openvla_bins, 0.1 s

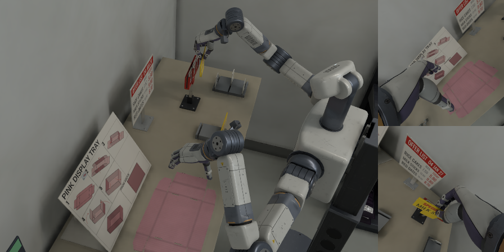R 59 -295 1777, -6 65 76, -97 -22 11, 0, tips 15 39 124, 24 52 125, 6 54 125, -10 42 56, -22 41 51. L 13 134 1333, -5 71 70, 86 38 -33, 96, tips 15 12 123, 21 -106 124, 4 -106 125, -13 -107 122, -28 -104 102. Base. Camera 2219, 4 -71 -70

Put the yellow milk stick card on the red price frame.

120 114 132 128 128 128 0 128 128 128 128 128 128 128 128 128 128 128 128 128 128 128 128 128 128 128 128 128 255 128 128 128 128 128 128 128 128 128 128 128 128 128 128 128 128 128 128
